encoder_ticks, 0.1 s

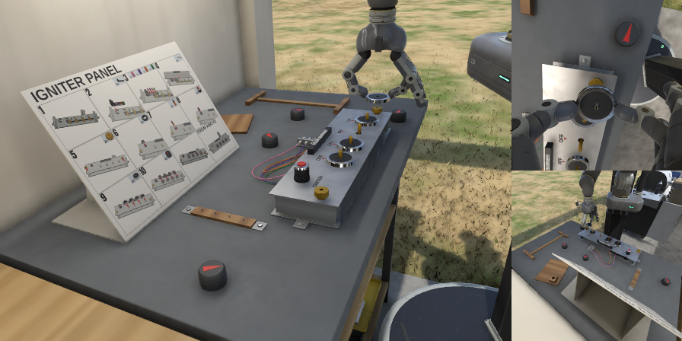R joints -14 28 -60 142 38 38 102, 303 -216 101, -1 0 -100, -95 30 1, 48, tips 0 -37 159, 30 100 174, 0 34 161, -30 101 174. Torso joints 827. Base. Camera 538 795 428, 8 -89 -46, -100 -5 -8
1889,2364,1370,3667,2479,2477,3214,48,0,-37,159,30,100,174,0,34,161,-30,101,174,827,0,0,2048

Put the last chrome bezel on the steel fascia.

1751,2377,1338,3678,2504,2494,3381,33,0,-33,158,30,101,173,0,28,158,-30,101,173,827,0,0,2048
